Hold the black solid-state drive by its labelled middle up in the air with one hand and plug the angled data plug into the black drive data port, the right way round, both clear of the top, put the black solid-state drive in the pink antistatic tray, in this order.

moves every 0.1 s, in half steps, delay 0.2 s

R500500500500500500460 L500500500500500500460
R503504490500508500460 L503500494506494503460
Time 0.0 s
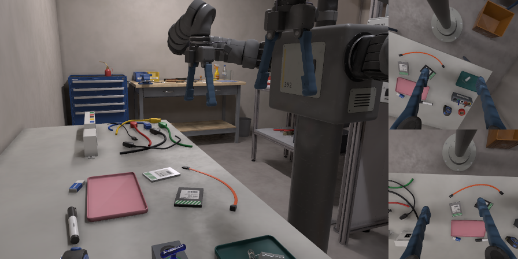C514 R505537485500600500550500414124e485487565 L549519413500600500551500414124e597485352

R507510477500522500460 L506502485513486506460
R514518458500540500500 L510506471525476508460
R518526444500554500460 L511512463535466509460
R523534429500568500460 L510522457547458511460
R527542413500584500460e492550402 L509534455555452510460
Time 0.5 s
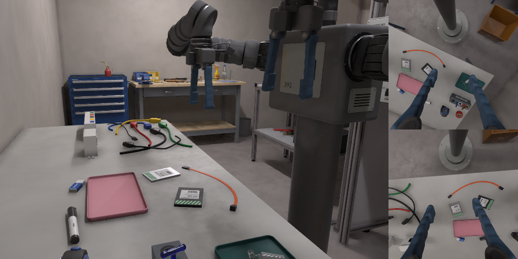C514 R506539481500600500537500407087e484488562 L550520410496599509558510419084e603488350

R533548402500596500462e498560389 L505546454562448507465
R536552394500602500500e505566383 L500554460566446504500
R536554394498604502500e513568385 L495558467569448498500
R536556394498606502500e523570388 L492560471570452494500
R536560394498606502500 L487562476572454490500
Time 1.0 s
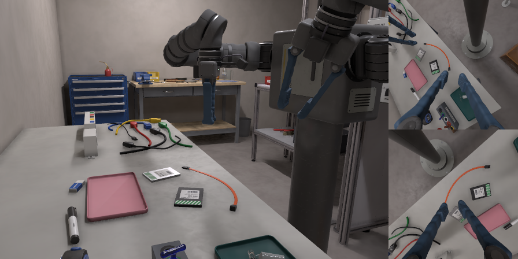C514 R512549462501600501473501404027e483498541 L551529401481587546580540456028e634502348

R534562396500606500500e533556398 L485564478572458488500
R534566396500606502500e538548405 L483566479575460485500
R533568398498606502500e541538411 L482566483576466481500
R532572404498604502500e542536419 L482566485576470479500
R527572411498600502500e543532428 L481566489576476477500
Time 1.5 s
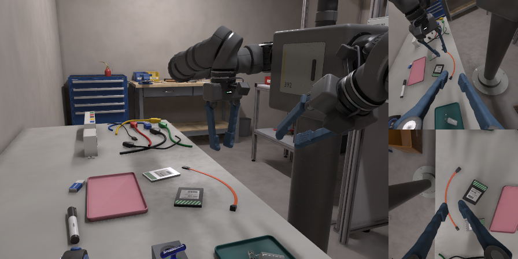C514 R520562439500600501413501451027e489511517 L548542396468555577590542507028e652501352

R523570427498590502500e539532441 L481562489572480476500
R517566442498578502500e533526456 L483556493566486477500
R512558461498560502500e524526473 L484546496558492480500
R508552475498546502500e516522484 L488538498547496485500
R504538486498530502500e507514495 L490528497532498489500
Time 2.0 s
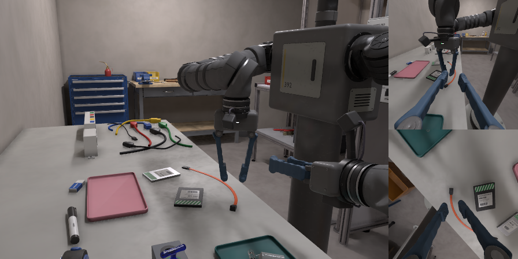C514 R525577423500600501401500517027e498518502 L544555394461515591592513537028e645510351

R501526494e502504500 L494518497517498494500
Re498496502
hold
R500502500 L500502500
hold
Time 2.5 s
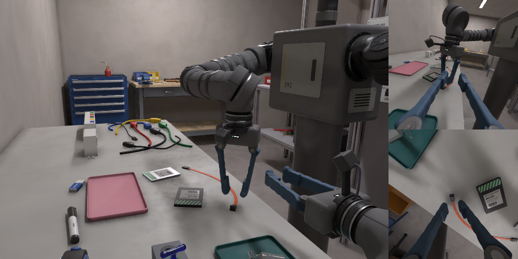C514 R526583420499600500406499534027e500520499 L543560393460500592592500540028e639519351

hold
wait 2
R502516502
R502530502
R503540505
R502538502
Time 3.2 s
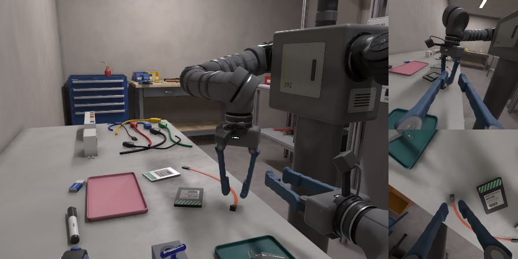C514 R526584420500600500406500534027e500520499 L543560393460500592592500540028e639519351

R502532502
R500526500
hold
R498508500
hold
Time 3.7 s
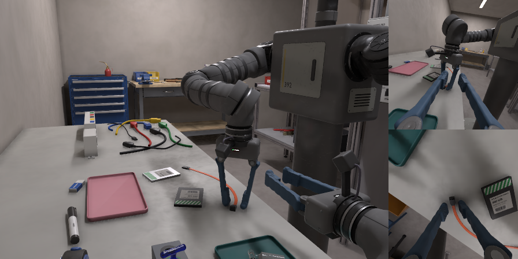C514 R527592421500600500406500534027e501525500 L543560393460500592592501540028e639519351

R498506500500500500473
hold
hold
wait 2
R500502500
hold
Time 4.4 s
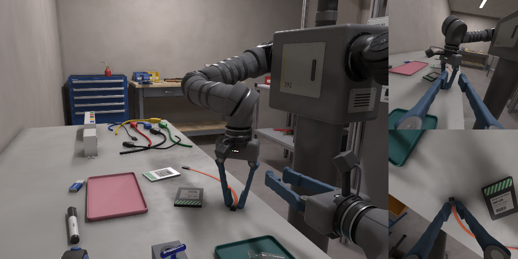C514 R526592421500600500406500534013e501525500 L543560393460500592592501540028e639519351

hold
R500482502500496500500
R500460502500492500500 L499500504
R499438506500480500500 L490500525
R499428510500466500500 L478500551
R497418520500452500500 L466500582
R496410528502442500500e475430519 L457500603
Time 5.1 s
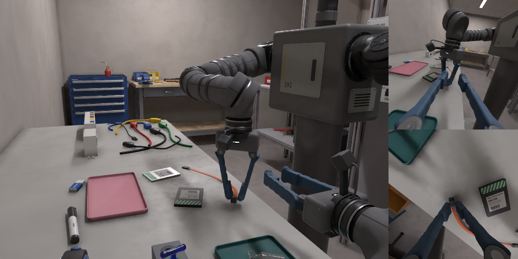C514 R526585421500600500404500527012e500521500 L542560395460500592592501540028e639519351

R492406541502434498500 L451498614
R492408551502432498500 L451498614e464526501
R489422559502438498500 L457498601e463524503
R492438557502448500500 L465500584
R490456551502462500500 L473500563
